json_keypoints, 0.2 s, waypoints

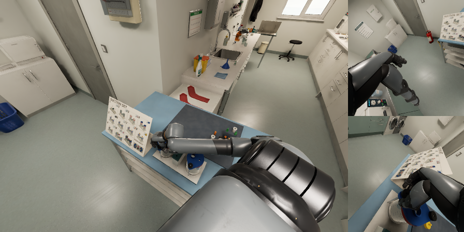R 483 -226 166, 0 -2 -100, 92 38 -1, 34, tips 17 21 124, 26 72 125, 6 72 125, -13 41 63. L 370 482 601, 0 0 -100, -100 0 0, 96, tips 17 13 122, 29 -106 123, 6 -107 125, -18 -107 121. Base. Head -38 45. Camera 113 -50 825, 56 -44 -71, -62 -79 0
{"right": {"points": [483.3, -224.4, 286.3, 458.4, -236.7, 166.5, 508.3, -216.2, 166.2], "thumb": [16.7, 21.5, 123.8], "index": [25.8, 72.0, 125.0], "middle": [5.6, 72.0, 124.8], "ring": [-13.2, 41.0, 63.2]}, "left": {"points": [370.4, 481.6, 721.5, 312.4, 481.5, 601.4, 428.4, 481.5, 601.5], "thumb": [16.9, 12.7, 121.9], "index": [29.1, -106.0, 123.5], "middle": [5.6, -106.9, 124.6], "ring": [-18.0, -107.0, 121.0]}, "base": [0.0, 0.0, 0.000], "head": [-0.665, 0.785]}

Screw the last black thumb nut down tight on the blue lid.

{"right": {"points": [483.5, -228.6, 287.2, 464.9, -248.2, 167.3, 502.8, -209.9, 167.2], "thumb": [16.7, 21.7, 123.8], "index": [26.1, 71.5, 125.1], "middle": [5.6, 72.1, 124.8], "ring": [-13.4, 40.7, 65.4]}, "left": {"points": [371.1, 481.7, 721.2, 313.0, 481.7, 601.2, 429.0, 481.7, 601.1]}, "base": [-0.1, 0.0, 0.000], "head": [-0.663, 0.785]}
